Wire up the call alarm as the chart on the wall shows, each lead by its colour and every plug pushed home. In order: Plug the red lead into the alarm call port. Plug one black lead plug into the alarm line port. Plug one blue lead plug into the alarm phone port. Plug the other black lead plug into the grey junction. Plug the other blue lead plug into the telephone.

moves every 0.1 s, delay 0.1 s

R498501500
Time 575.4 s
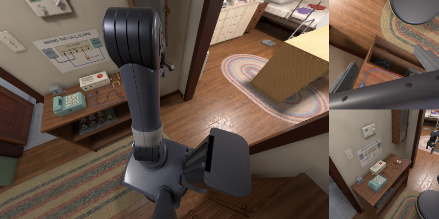C557 R491624379500600500467500406110e483527307 E429558

E508498
E530494
E562488
E595481
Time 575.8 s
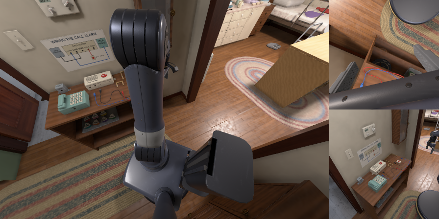C557 R501624379500600500461500408110e487527307 E433557

E622476
E641472
E648470
E642471
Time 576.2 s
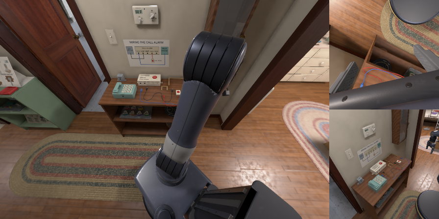C550 R575627358500600500420500440110e527529302 E463551

E626475
E598481
E564487
hold
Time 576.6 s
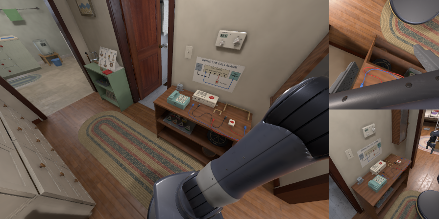C544 R629629303500600500401500488110e560531278 E493545

hold
R500501501
hold
hold
hold
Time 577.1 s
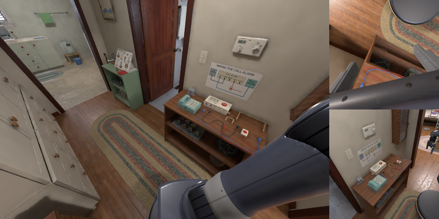C543 R634629293500600500400500495110e564532273 E497544

hold
B503502496
B510505487
B519510476
B527515465
B536520454
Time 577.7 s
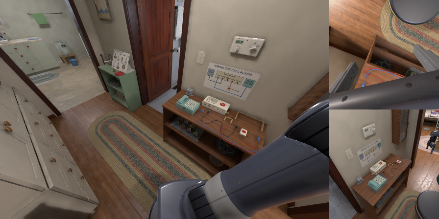C543 R634629293500600500400500495110e563532275 E497544

B543523445
B552526438
B557528432
B558528426
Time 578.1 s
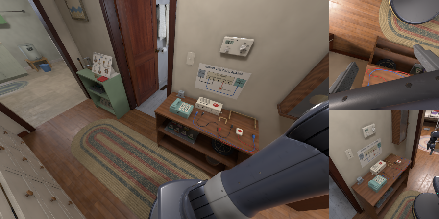C543 R636629291501600500400501495110e568532271 E497544

B560529422
B562529421
B562529421
B557529425
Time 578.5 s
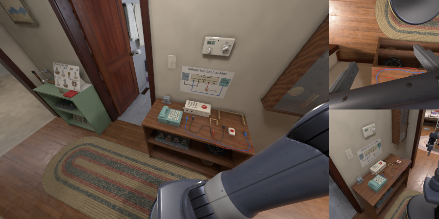C544 R635630288500600500400500495110e564532268 E497544

B554528428
B550526435
B544523443
B537520452
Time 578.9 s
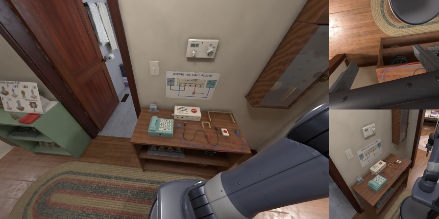C544 R635630288500600500400500495110e564532267 E497544

B529516462
B521511473
B512507484
hold
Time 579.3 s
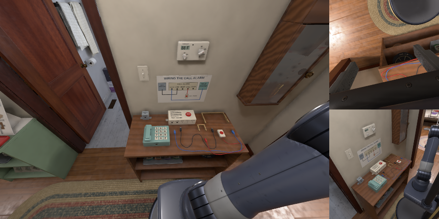C544 R635630288500600500400500495110e564532267 E497544

hold
hold
hold
hold
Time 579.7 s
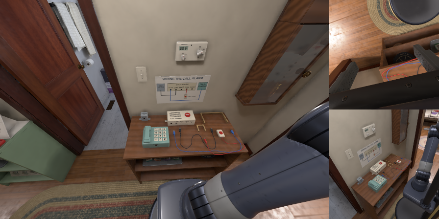C544 R635630288500600500400500495110e564532267 E497544

R490508511501499500500
R481516522503499500500
R473522531504498500500
R470525535504498500500
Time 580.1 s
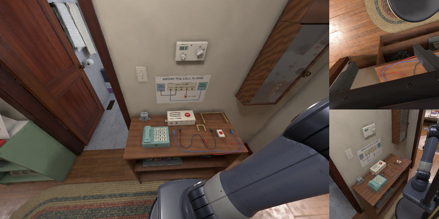C544 R629634294500600503400500494110e563532268 E497544

R468527538504498500500
R467527538504498501500
R467527537505498501500
R468527537505497501500
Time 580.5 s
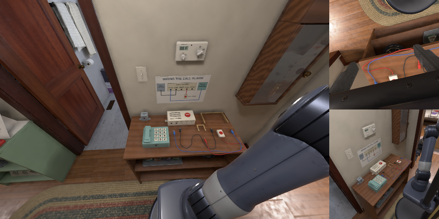C544 R616645310499600508400500491110e562532273 E497544

R468527537505497501500
R468527538505498501500
R468527538505498500500
R468526537505498500500
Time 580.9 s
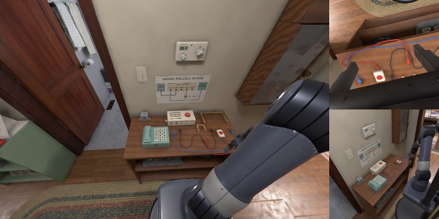C544 R602657326498599515401500487110e563534281 E497544

R472523532505498501500
R477519526504498501500
R487512515
hold
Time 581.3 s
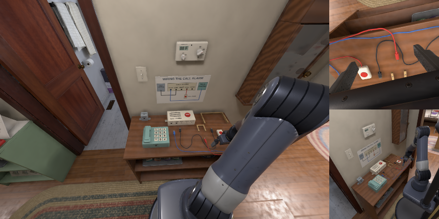C544 R591665339497598520401500484110e564538291 E497544

R500501500
hold
hold
hold
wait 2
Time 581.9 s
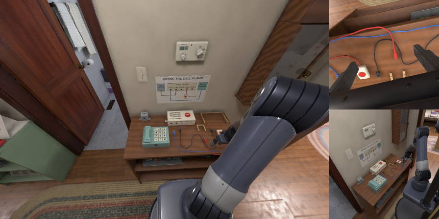C544 R591666339497598520401500484110e564538292 E497544

hold
R495508512500501500460
R490516525500502500460
R485522536500502500460
R483523540500503500460
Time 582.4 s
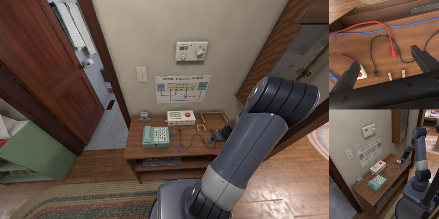C544 R588670346498598520401500486096e565541297 E497544

R484522537501503501460
R487518530501502501460
R493510516501501500460
R497504506500500500468
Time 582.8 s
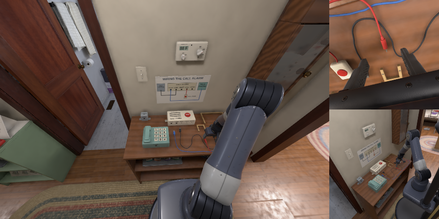C544 R582678361497598520401500490060e564548310 E497544

R500500500500500500500
hold
hold
R500513500501500500487
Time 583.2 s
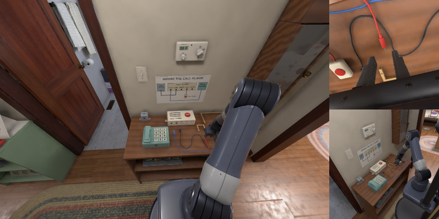C544 R581678361498598520401500490032e564549312 E497544

R500526500
R500532500
R500532500
R500527500
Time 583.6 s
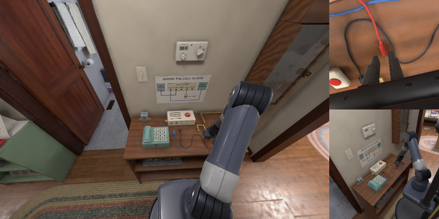C544 R581689362498598521401500490019e567555317 E497544

R500518500
R500509499
R500503499
R500503499500500500481
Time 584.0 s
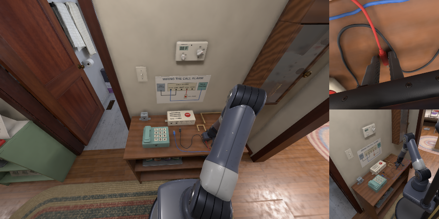C544 R581695362498598521401500490019e569560322 E497544

R500503499
hold
hold
hold
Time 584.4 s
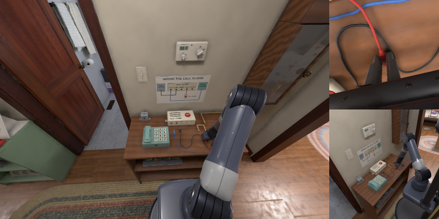C544 R581695362497598521401499490012e569560322 E497544

hold
R496491504
R489481510500501499500
R476480519
R465486527500502500500
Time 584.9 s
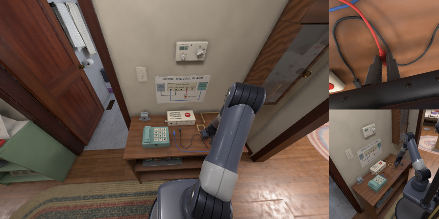C544 R578689365498598521400500491012e566557321 E497544

R459493533500503500500
R458499534
R458502534501502500500
R461502530501502501500
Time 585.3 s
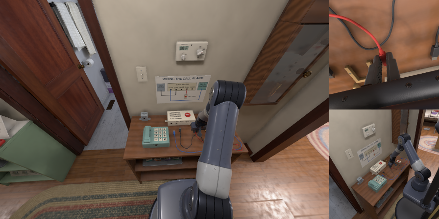C544 R560687379499598521400500494012e554557325 E497544

R469501524501502501500
R478501517
R489500509
R496501503500500500500
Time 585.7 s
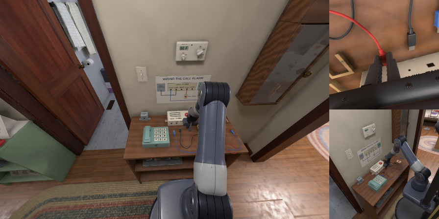C544 R548687389499598522400500496012e545561329 E497544

hold
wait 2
R501500500
R502500502
R503500503
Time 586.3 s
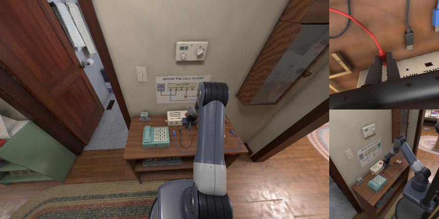C544 R548687389499598522400500496012e544561330 E497544

R502501503
R502501503
R502500504
R502500504
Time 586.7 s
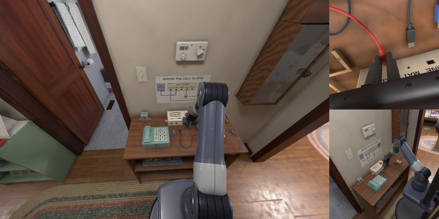C544 R549687391499598521400500496012e545562330 E497544

R502501503500499500500
R502501503
R501501504
R500501504
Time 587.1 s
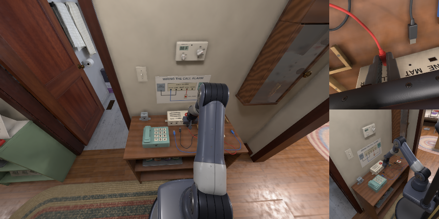C544 R550687393499598521400500495012e545563331 E497544

R499501504
R500501505
R500500505
R500500506
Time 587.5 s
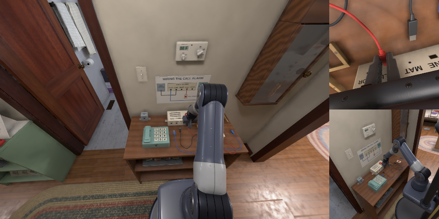C544 R550687395499598521400500495012e545564332 E497544

R500501508
R501501508
R501501507
R501501508
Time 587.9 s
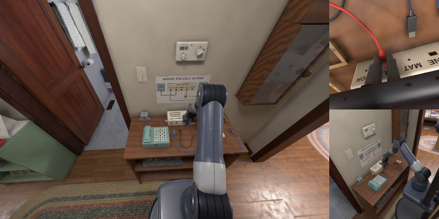C544 R549687397499598521400500495012e545565333 E497544

R500501510
hold
R501502510
hold
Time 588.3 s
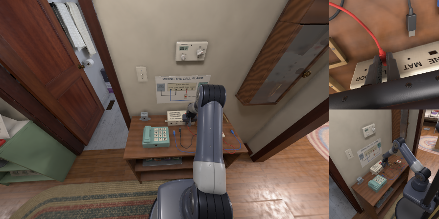C544 R549687398499598519400500495012e545566334 E497544

hold
R501501506
R501501504
R501501500
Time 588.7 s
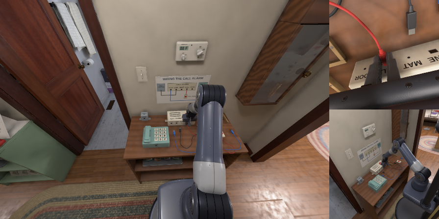C544 R549687398499598520400500495012e545566334 E497544

R501501498
hold
R501501498
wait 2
R501501499500500500521
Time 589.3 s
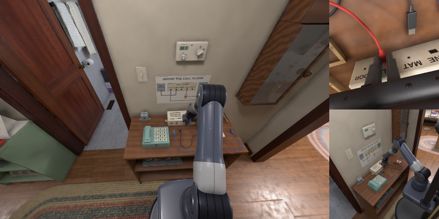C544 R549687398499598522400500495012e545565333 E497544

hold
hold
R500500500
hold
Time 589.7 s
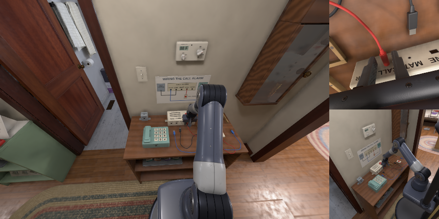C544 R549687398499598522400500495033e545565333 E497544

hold
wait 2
R500488493
R497476487500501500500
R484476480500503500500
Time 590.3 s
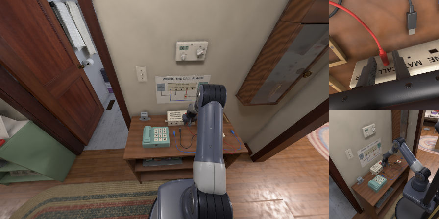C544 R549685397499598522400500495033e545564331 E497544

R470486476499505500500
R465494478499505500500
R470498483500504500500
R482500490
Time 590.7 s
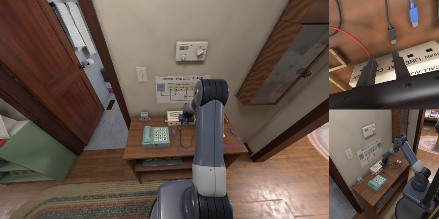C544 R537678387500598521400500502033e537554324 E497544

R494501496500501500500
hold
hold
R500512499
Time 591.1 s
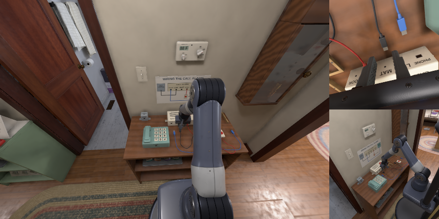C544 R534678386501598521400500503033e536554323 E497544

R500525499
R500533499
R500532499
R500526499
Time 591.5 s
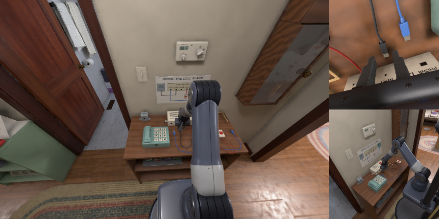C544 R534688386501598521400500503033e535562330 E497544

R500519499
R500510499
hold
hold
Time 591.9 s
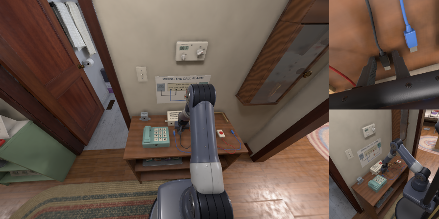C544 R534695386501598521400500503033e535565333 E497544

R501500499500500501468
hold
hold
R500501499
